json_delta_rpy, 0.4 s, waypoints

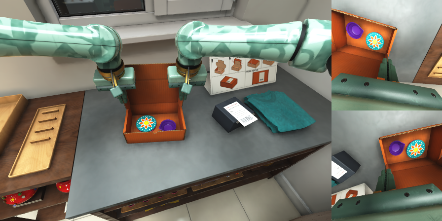R 566 -45 938, 15 1 -99, -13 99 -1, 2. L 544 164 937, 15 2 -99, -14 99 0, 2. Base. Head 2 48. Camera 179 3 1290, 67 2 -74, 3 -100 0

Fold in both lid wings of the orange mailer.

{"right": {"position": {"x": -40.2, "y": -4.0, "z": -46.0}, "rotation": {"roll": 6.1, "pitch": -25.3, "yaw": -5.1}, "grip": 0.01}, "left": {"position": {"x": -38.9, "y": -7.5, "z": -43.6}, "rotation": {"roll": 1.2, "pitch": -26.0, "yaw": 3.3}, "grip": 0.00}}
